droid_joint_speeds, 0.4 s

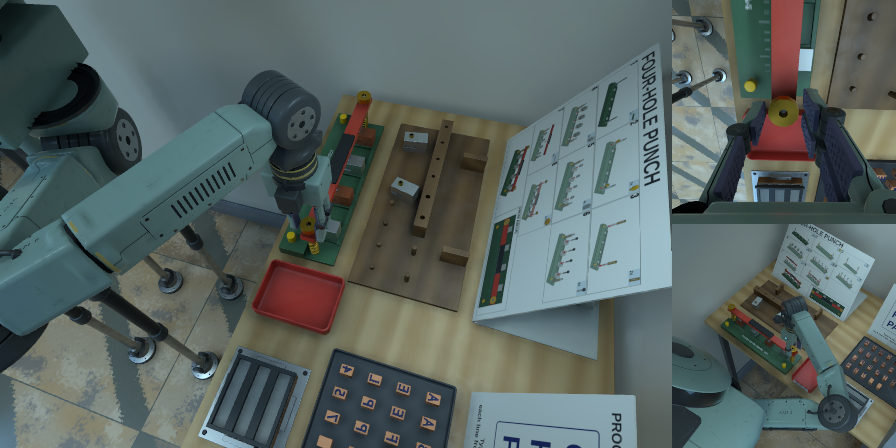R joints 75 109 -74 127 -65 91 -29, 581 -40 113, 0 0 -100, 99 -11 0, 37. Torso joints 593. Base. Camera 729 -376 687, -15 50 -85, 98 18 -7

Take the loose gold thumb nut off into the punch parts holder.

[0.00, 0.00, -0.01, 0.01, -0.02, 0.00, 2.15, 0.69, 0.004, 0.000, 0.000, 0.000]
